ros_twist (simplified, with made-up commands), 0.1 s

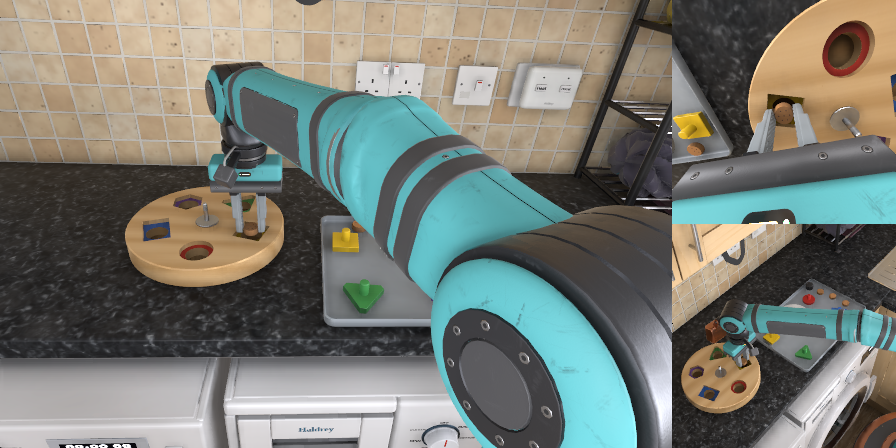R 695 285 54, 0 -1 -100, 0 100 -1, 26. Camera 49 201 476, 83 -8 -55, -7 -100 5

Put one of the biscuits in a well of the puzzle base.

twist: {linear: {x: 0.000, y: 0.000, z: 0.000}, angular: {x: 0.00, y: 0.00, z: 0.00}}
gripper: {position: 0.025}
